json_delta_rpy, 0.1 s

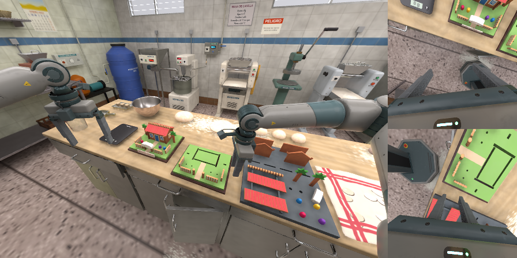R 488 -219 124, 0 0 -100, 99 -17 0, 40. L 575 365 252, 0 0 -100, 0 -100 0, 128. Base. Camera 144 -7 593, 81 -7 -58, -9 -100 0

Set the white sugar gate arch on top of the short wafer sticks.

{"right": {"position": {"x": -6.7, "y": -23.5, "z": -1.7}, "rotation": {"roll": 0.1, "pitch": 0.1, "yaw": 3.0}}}
